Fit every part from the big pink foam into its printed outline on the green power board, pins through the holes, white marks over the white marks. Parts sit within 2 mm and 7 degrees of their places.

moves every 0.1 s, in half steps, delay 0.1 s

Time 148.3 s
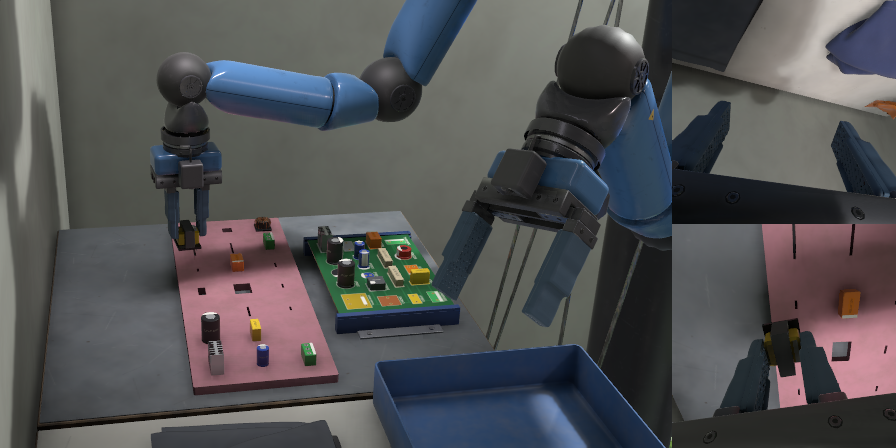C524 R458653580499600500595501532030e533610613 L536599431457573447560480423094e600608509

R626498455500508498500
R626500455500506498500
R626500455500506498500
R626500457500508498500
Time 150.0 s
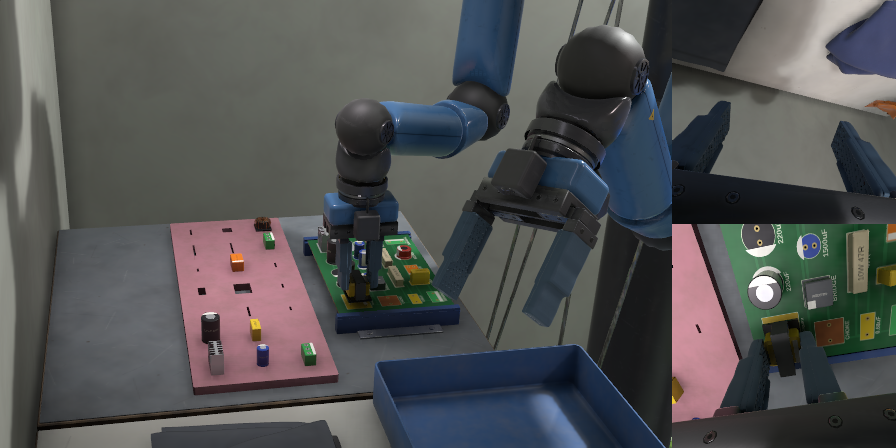C524 R514663560500600500598500521030e561617624 L536599431457573447560480423094e600608509

R500502502500502502500
R500506500
R500508500
R500508500
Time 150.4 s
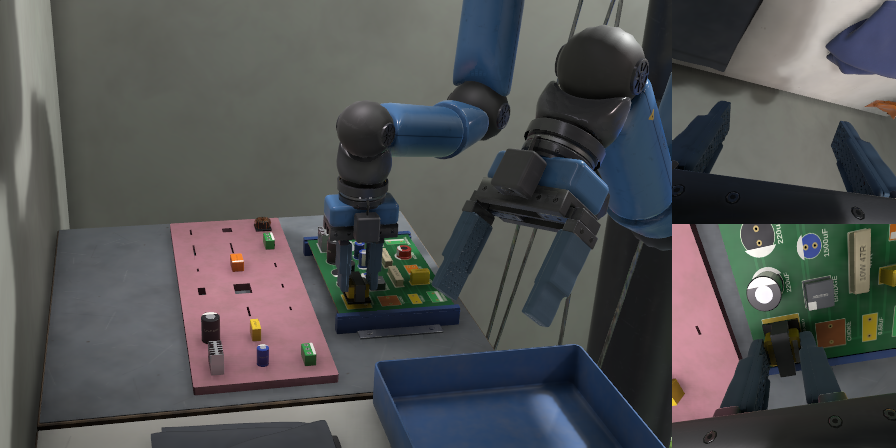C524 R514664560499600500598501521030e561617624 L536599431457573447560480423094e600608509

R500508500
hold
R500500500
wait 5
R500498500500500500510
R500500500500500500507
hold
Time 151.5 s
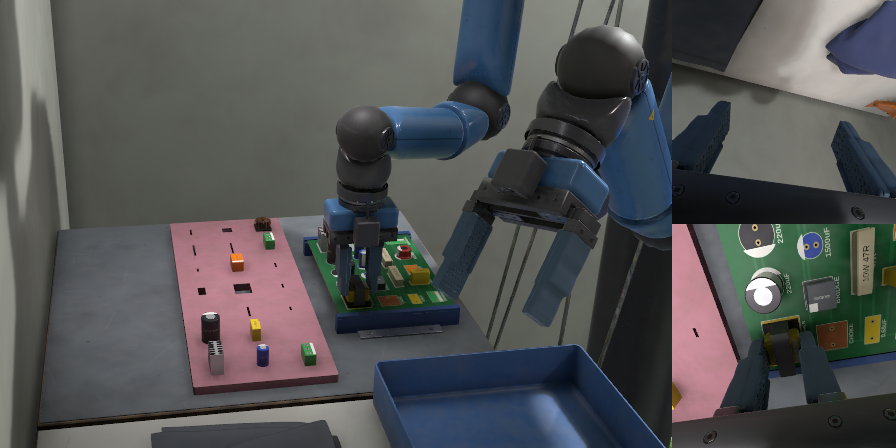C524 R514665560500600500598500521030e561617624 L536599431457573447560480423094e600608509

hold
hold
R500492502
R500482502
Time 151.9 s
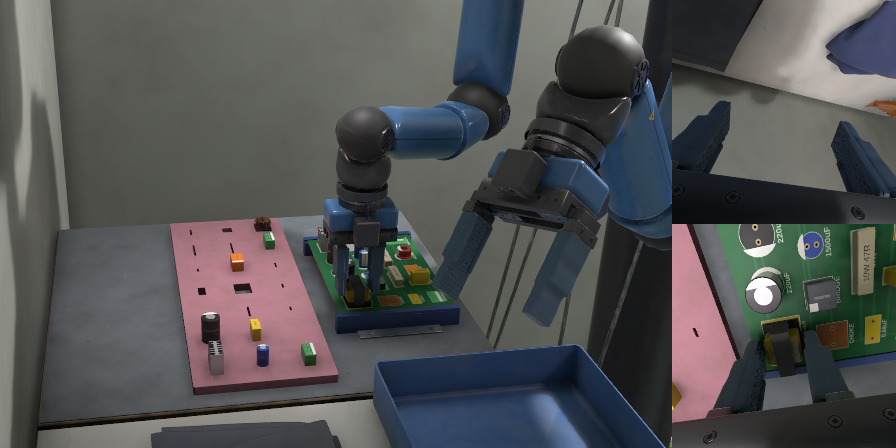C524 R514665560500600500598500521037e561617624 L536599431457573447560480423094e600608509

R500472500
R500466498500500500495
R494474488
R489488474
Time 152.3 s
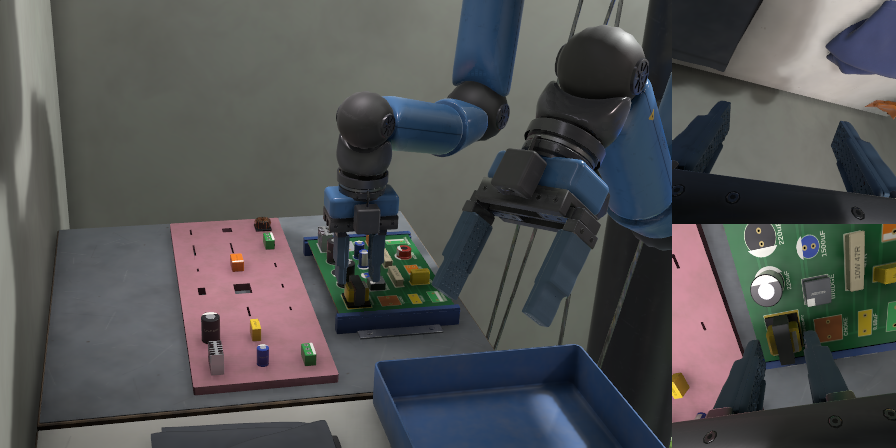C524 R514659560499600500598501521037e560617622 L536599431457573447560480423094e600608509

R478496453
R469500433
R461504414
R456508404
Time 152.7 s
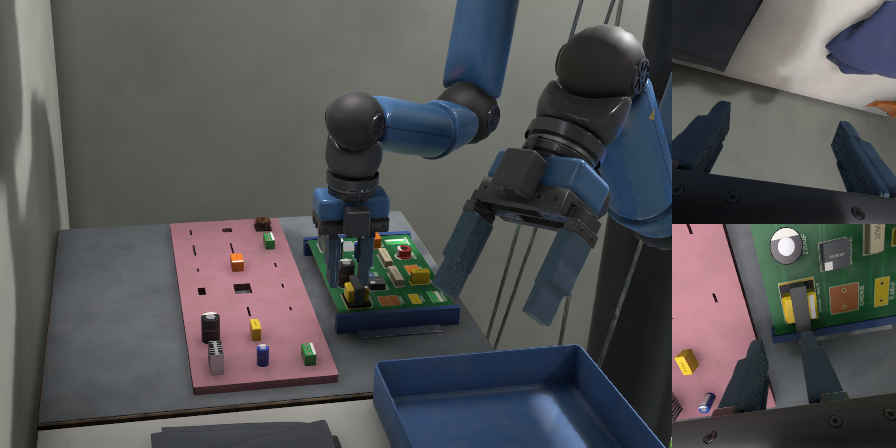C524 R507659545500600500598500521032e552614610 L536599431457573447560480423094e600608509

R457518410
R465530425498500498500
R476532445
R483524463
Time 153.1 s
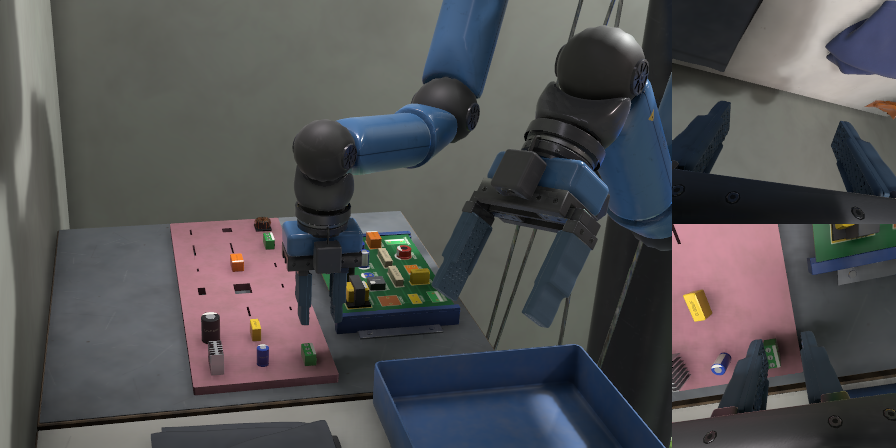C524 R500664529501600500598499521032e543608595 L536600431457573447560480423094e600608509

R491514482
R498504494
hold
hold
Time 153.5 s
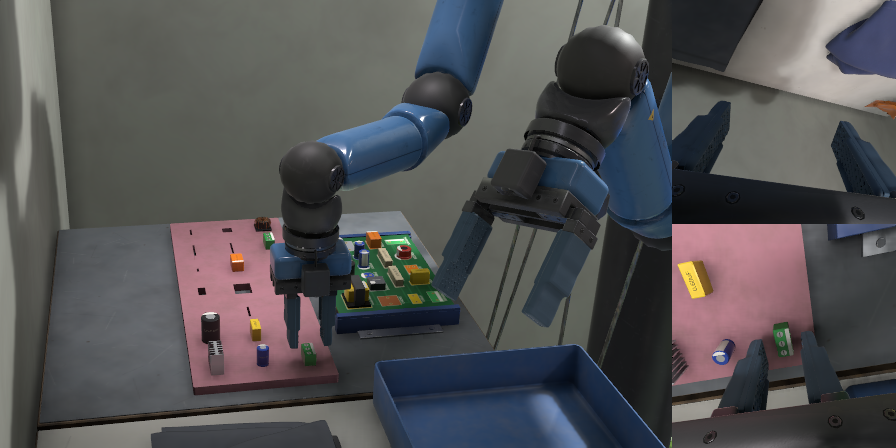C524 R498666526501600500598499521032e541606593 L536599431457573447560480423094e600608509

R500502502
R500508502
R498514500500498502500
R498520500
